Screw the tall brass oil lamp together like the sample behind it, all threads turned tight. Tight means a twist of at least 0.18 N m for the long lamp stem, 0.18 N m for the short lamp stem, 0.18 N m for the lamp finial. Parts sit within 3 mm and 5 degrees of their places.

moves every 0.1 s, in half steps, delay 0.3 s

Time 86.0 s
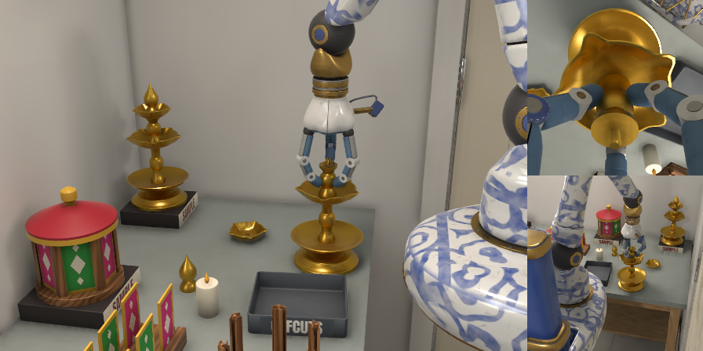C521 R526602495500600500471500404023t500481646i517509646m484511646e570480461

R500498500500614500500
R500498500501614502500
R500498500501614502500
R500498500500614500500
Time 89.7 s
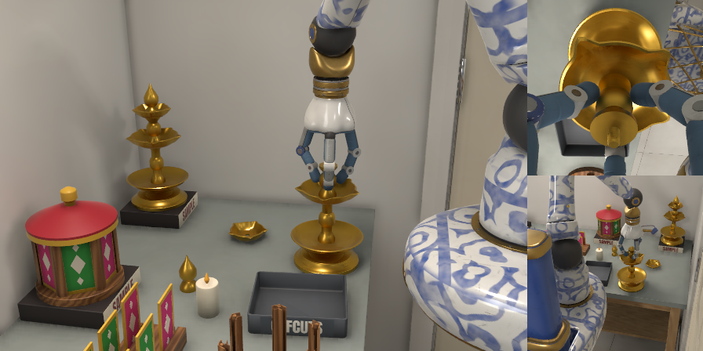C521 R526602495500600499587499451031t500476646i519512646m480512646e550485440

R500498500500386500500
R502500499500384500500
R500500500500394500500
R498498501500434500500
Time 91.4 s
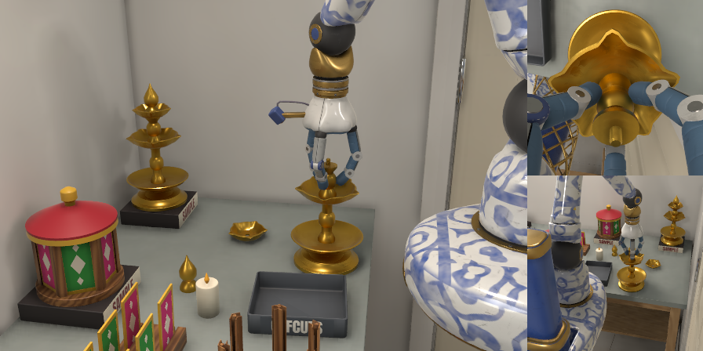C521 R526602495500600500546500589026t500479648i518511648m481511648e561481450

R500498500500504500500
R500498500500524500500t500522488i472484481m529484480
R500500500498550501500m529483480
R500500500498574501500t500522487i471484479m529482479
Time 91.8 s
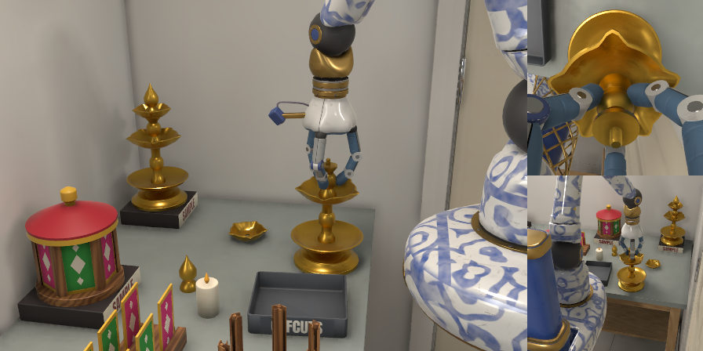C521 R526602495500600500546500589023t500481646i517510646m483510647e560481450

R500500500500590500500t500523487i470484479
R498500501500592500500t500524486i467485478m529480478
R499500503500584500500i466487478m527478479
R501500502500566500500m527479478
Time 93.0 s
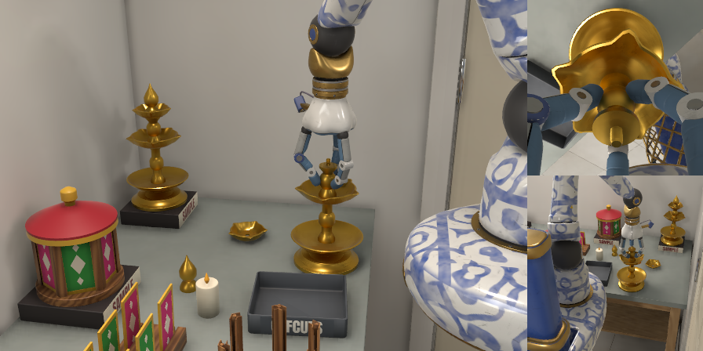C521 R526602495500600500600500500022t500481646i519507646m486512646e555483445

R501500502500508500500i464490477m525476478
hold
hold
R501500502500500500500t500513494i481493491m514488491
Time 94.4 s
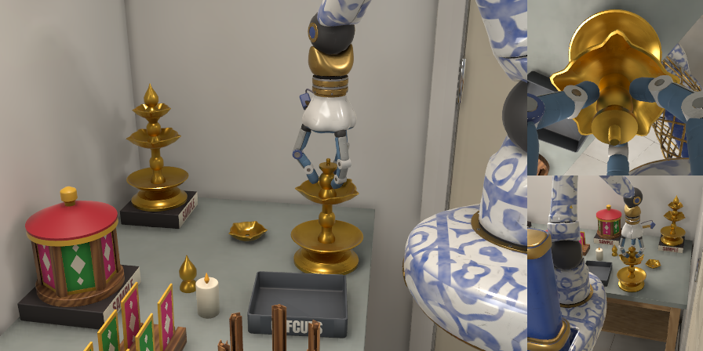C521 R526601496500600500599500487033t500475647i523510647m481514647e555483444

R500470500
R500486500
hold
R498498501
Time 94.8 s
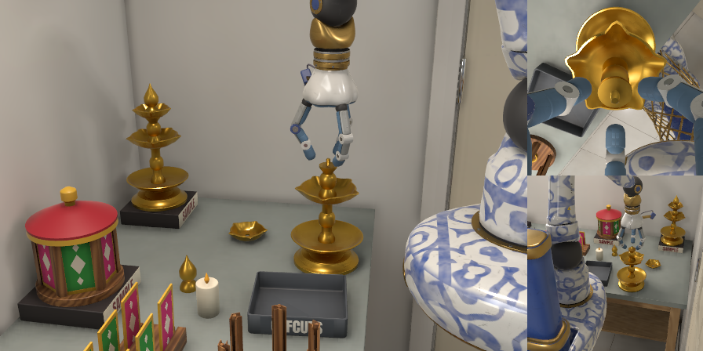C521 R526590495500600500599500486044t500470647i526515647m474516647e565479443

hold
R498498501t500497500i502501500m498501500
R495486504504496505500t500492500i507504500m493504500
R488474509508490510500t500487500i512507500m488506500
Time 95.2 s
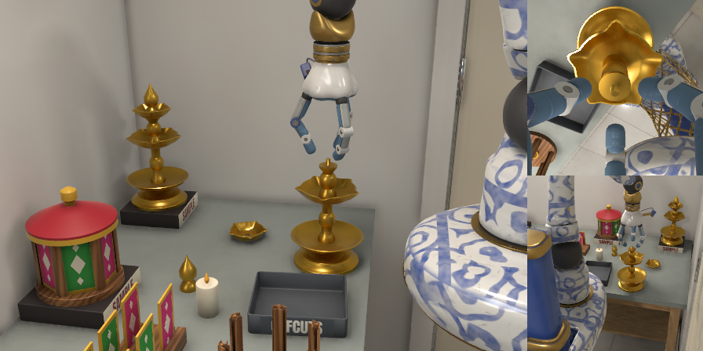C521 R526588495500600500599500486044t500470647i526515647m474516647e566478443

R479472517516484519500t500484500i515509500m485508500
R466476528525480526500t500487500i512507500m488507500
R454484535531478529500
R443494540531478529500
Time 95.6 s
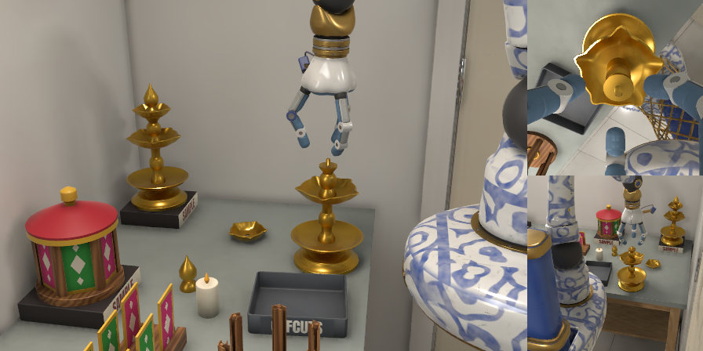C521 R524585496497600503599504490059t500462647i532518647m468519647e570477443

R431506549527476519500
R427520559522474506500
R427540559508474493500
R435554554495476481500
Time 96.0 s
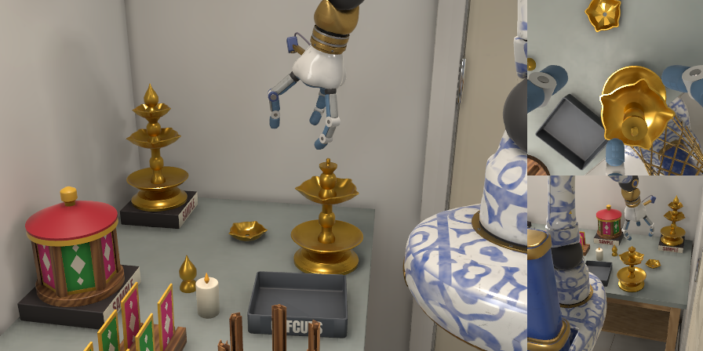C521 R513581504474594521596525509085t500450647i543525647m456525647e578476445

R444566544485480474500
R454576535482482471500
R463586527481484473500
R470594523482488477500
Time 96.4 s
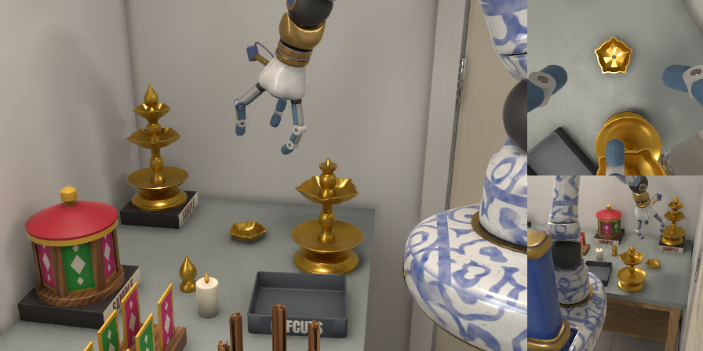C521 R500587515472593523594521527085t500449647i544525647m456526647e553484448

R479602517486490482500
R485604510489492489500
R492592507493494494500
R497576503497496497500
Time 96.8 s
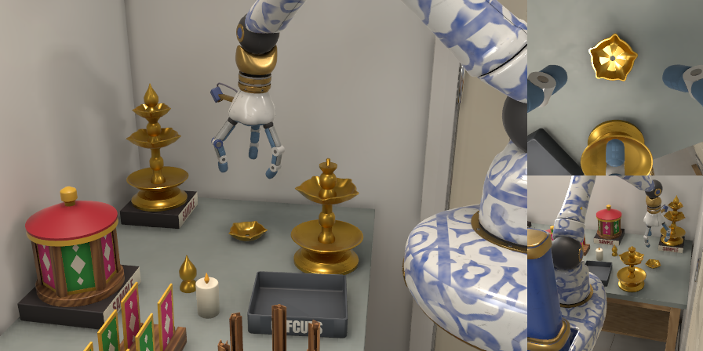C521 R490607522494600506592504538085t500449647i544525647m456526647e531503460

R500556500
R500536500501498502500
R500518500
R500504500
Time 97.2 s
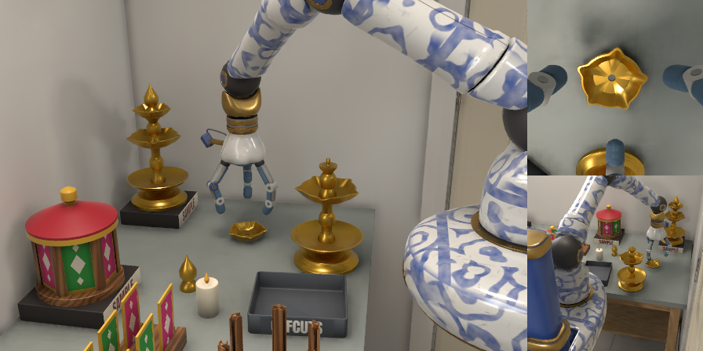C521 R488628524501600499590500543085t500449647i544525647m456526647e523518468

hold
hold
R502500495500490500500
R505504491500480500500
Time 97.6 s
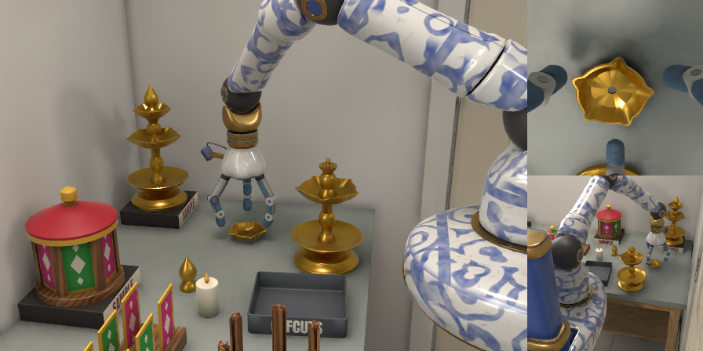C521 R488633524500600499590500543085t500449647i544525647m456526647e522520470

R505516491500482500500
R504526494500486500500
R503526497
R502520499
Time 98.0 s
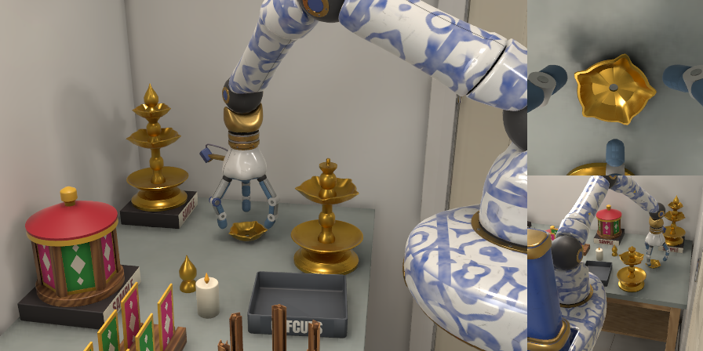C521 R488634523500600500586500552085t500449647i544525647m456526647e522520470

R501512502
hold
hold
hold
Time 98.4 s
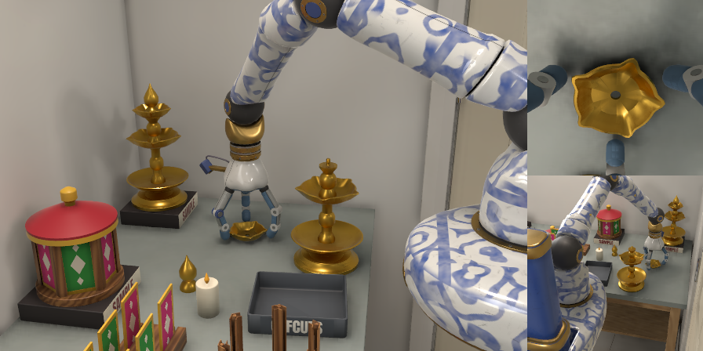C521 R489639522500600500583500555085t500449647i544525647m456526647e522522471

Rt500506500i495497500m505497500
Rt500511500i491495500m509494500
Rt500512500i490494500m510494500
Rt500501499i498499499m502499499
Rt500504499i494497499m506497499
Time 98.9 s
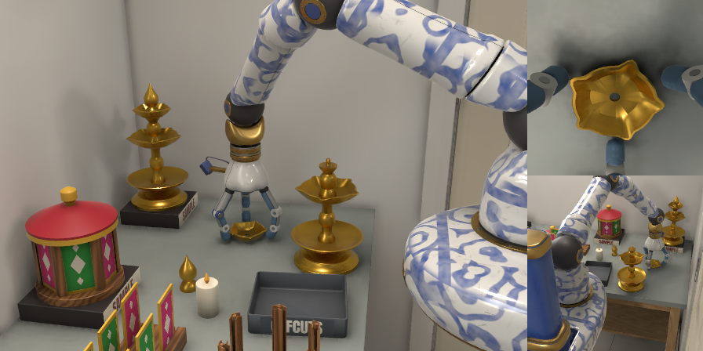C521 R489639522500600500583500555080t500453647i542524647m458524647e521522471

Rt500505499i493496498m507496498
R500490500i492496499m508495499
R500472500
R500464500t500505499
R499466498
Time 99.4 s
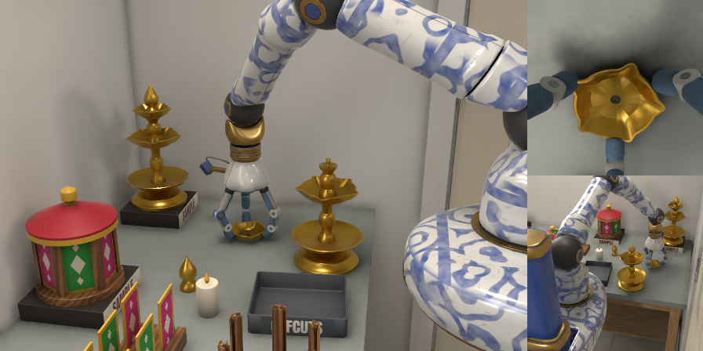C521 R489639522500600500583500555067t500459646i536520647m463521646e521522471

R499478498
R500490500
hold
hold
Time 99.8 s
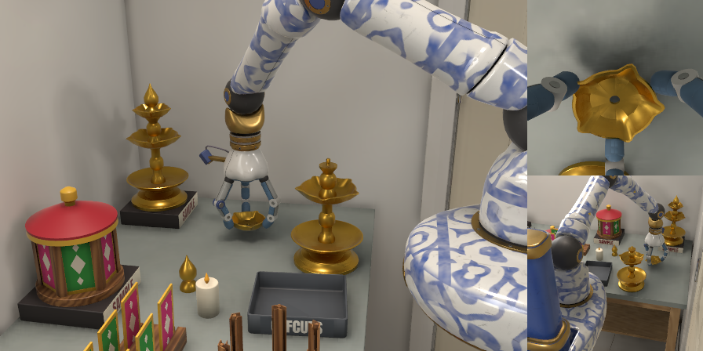C521 R489633522500600500583500555066t500460646i535520647m463521647e523518469

R502478499500496500500
R502454499501492502500
R505430496503488503500
R508412493507484506500i493498498m509496498
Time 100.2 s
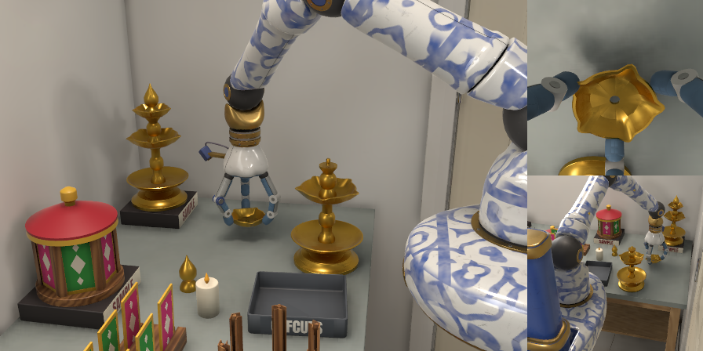C521 R489631522500600500583500555066t500460646i535520647m463521647e523518469

R516408487511480511500
R521412483515476516500
R526418479520470518500
R531424475524468518500
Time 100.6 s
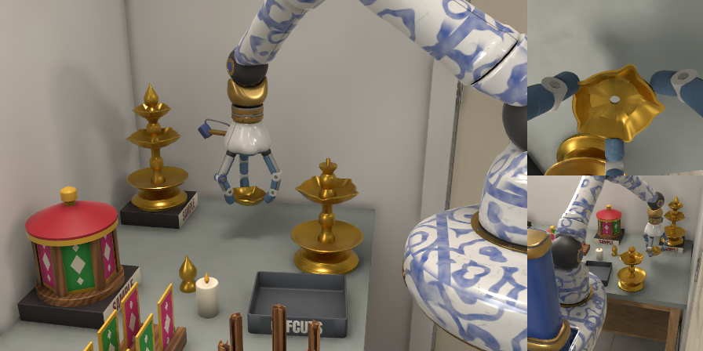C521 R490617521497600502578501563066t500460646i535520646m463521647e529507465

R538434472526464516500
R543442466526460511500
R547448462526456505500
R552454458523454498500i493499499
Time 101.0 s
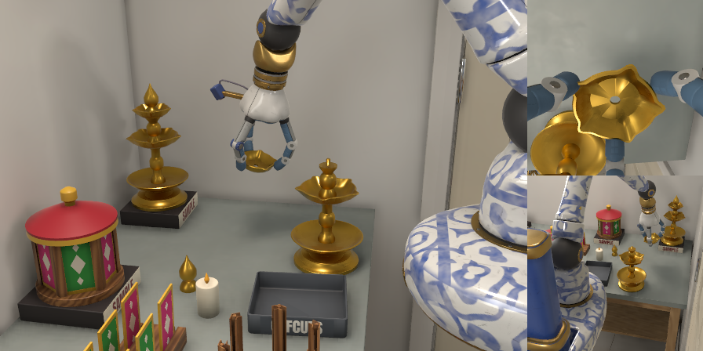C521 R495598517481597515562500578066t500460646i535520646m463521646e547489456

R554462457515452488500
R554470457508450476500
R551480461500450468500
R548488464492452464500
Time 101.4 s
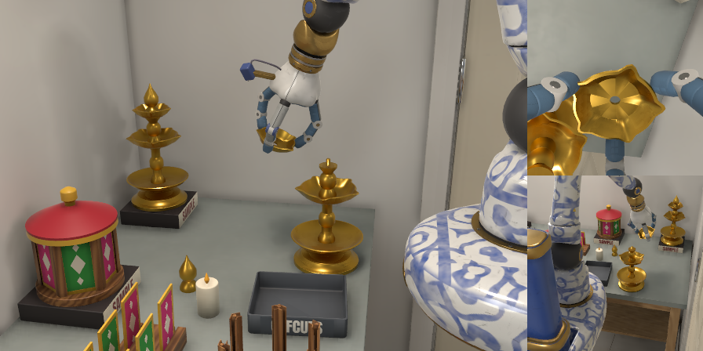C521 R505586509468591525533486593066t500460646i535520646m463521646e570478449

R543494468485454463500
R536498471483456464500
R527508476486458469500
R519518484487462477500
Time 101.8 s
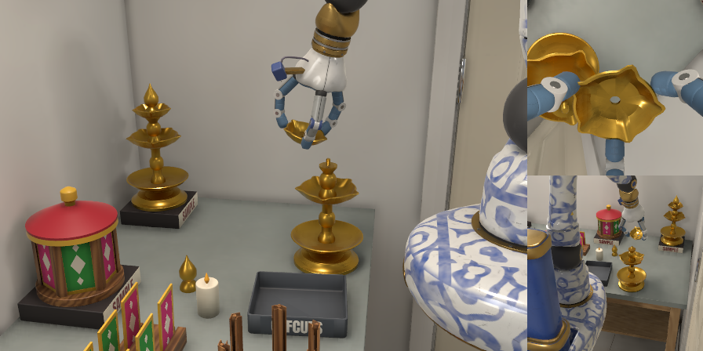C521 R517582500479596516491482598066t500460646i535520646m463521646e582475448

R510526494491478488500
R504528499
R502518499
hold
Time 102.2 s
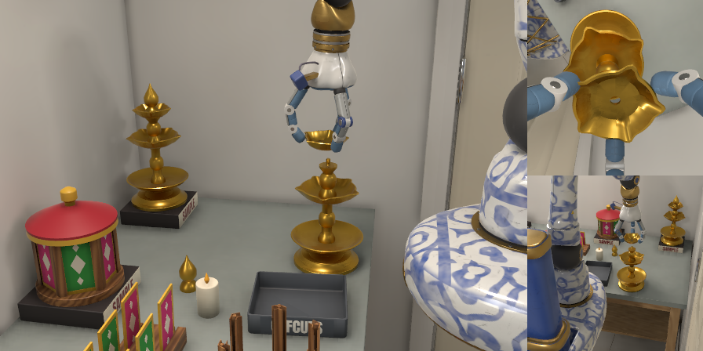C521 R524583494498600503458497591066t500460646i535520646m463521646e577476448

hold
hold
R501500502
R501502504
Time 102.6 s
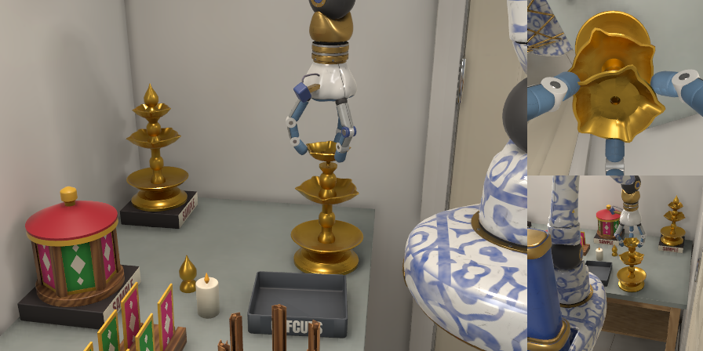C521 R525588494499600501455499589066t500460646i535520646m463521646e574477449

R501502504
R503502501t500503500m508497499
R503502501
R503502501
R501504502
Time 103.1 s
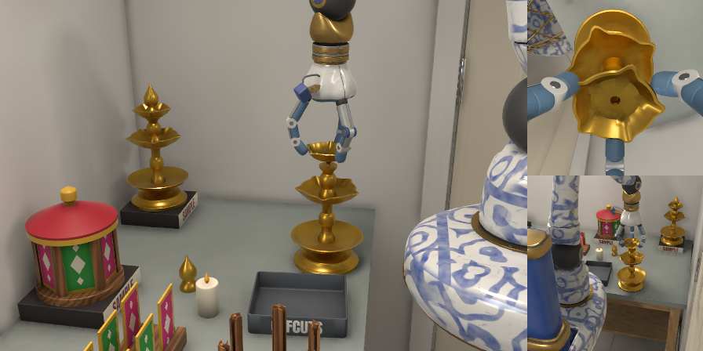C521 R525588495499600501455499589066t500460646i535520646m463521646e573477449

R500506500
R500504500
hold
hold
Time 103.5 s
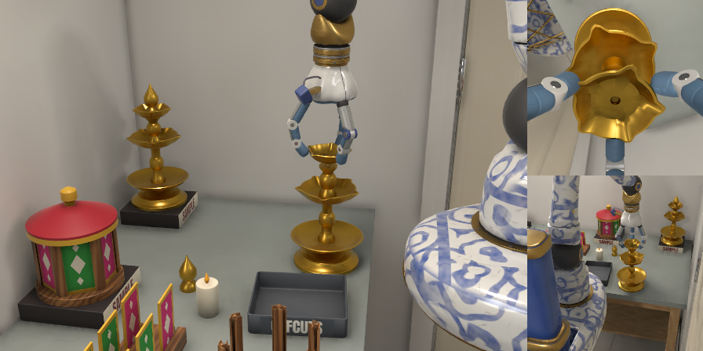C521 R525589495499600501455499589066t500460647i535520646m463521647e573477449

R500506500
R500512500
R500510500
hold
hold
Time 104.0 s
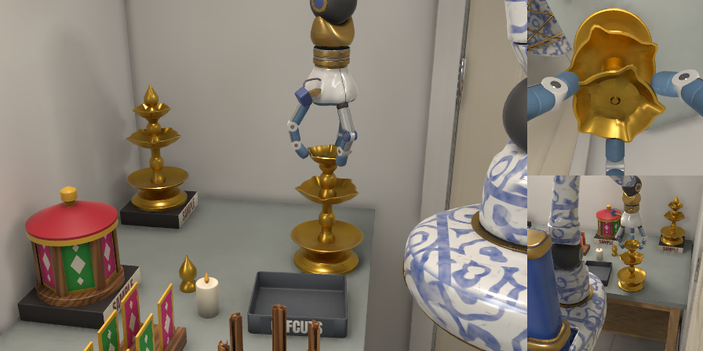C521 R525590495499600501455499589066t500460647i535520646m463521647e572477449

hold
R500498500502498499500t500502500i497500500m505498500
Rt500499500i499500500m501500500
R500500500500498500500i501500500m499500500
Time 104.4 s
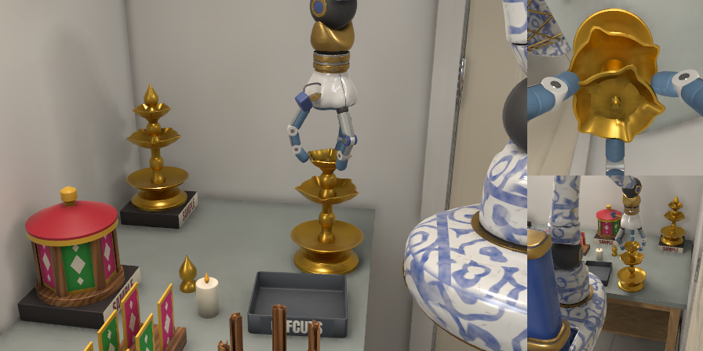C521 R525591495499600501455499589066t500460647i535520646m463521647e571477450

R500498500t500498500i501501500m499501500
R500486500t500498500i502501500m498501500
R500474500500502500500t500497500i502502500m498501500
R500472500t500493500i505503500m495503500
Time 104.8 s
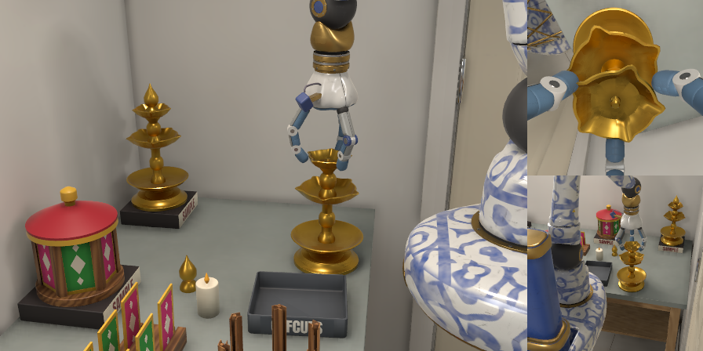C521 R525591495500600502454498589069t500459647i536521646m461522647e571477450

R500478500t500494500m497502500
R500488500
hold
hold
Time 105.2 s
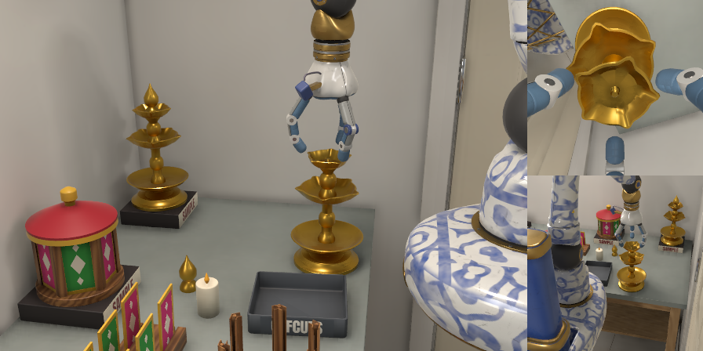C521 R525586495500600502455498589078t500453647i540523646m458524647e574477449

R490494495504490505500t500503500i498499500m502499500
R479488491509478512500t500509500i493496500m507496500
R463488482516470519500t500512500i490494500m510494500
R446492476521466526500t500503500i498499500m503498500
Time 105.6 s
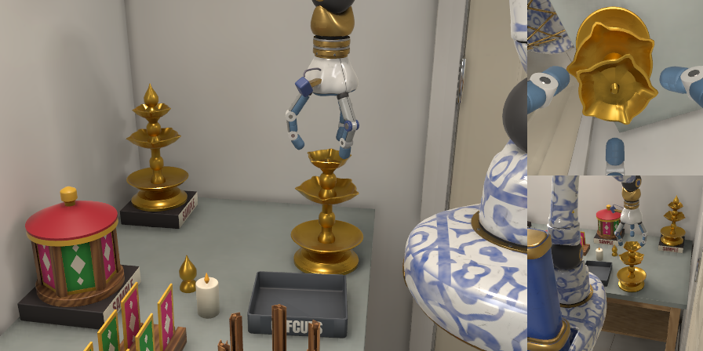C521 R525585495499600502454498589081t500451647i542524646m457525647e575476449

R433494471523464530500t500504499i494497499m506497499
R425498469524462529500t500503500i498499500m503499500
R418504466520460524500t500502500m502499499
R413510464517458517500t500505499i495497499m506496498
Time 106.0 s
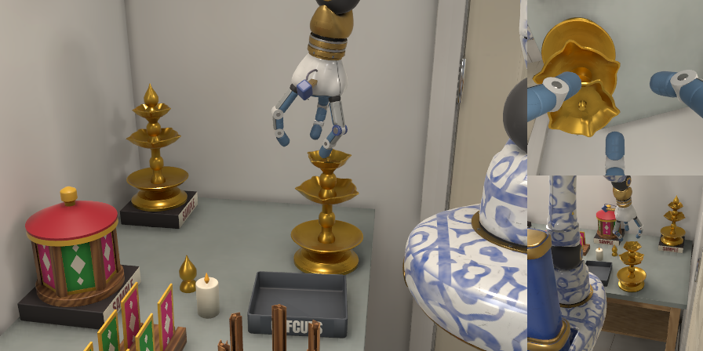C521 R517583491484598511438481577064t500461647i535520646m465520647e582475447

R406516464513458506500t500501500i500499500m501499500
R406524464507458495500t500504499i496498499m504497499
R410534467502460482500t500499501i500500501m499500501
R417540470497464471500e388544499
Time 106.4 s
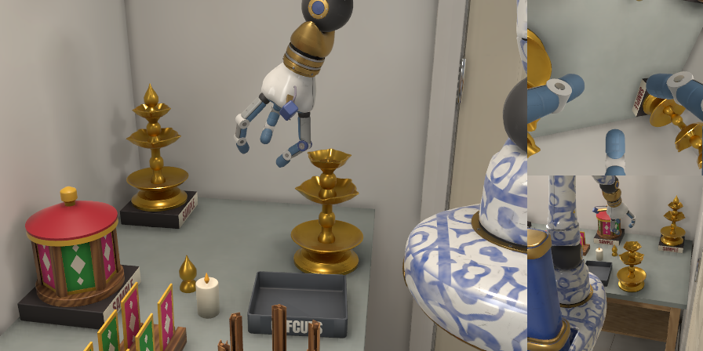C521 R496584483462591518422459547054t500465646i531518646m470518646e578476446

R425550474495466465500m499501501
R435560478494468464500
R448574484493472466500
R461584488493476472500
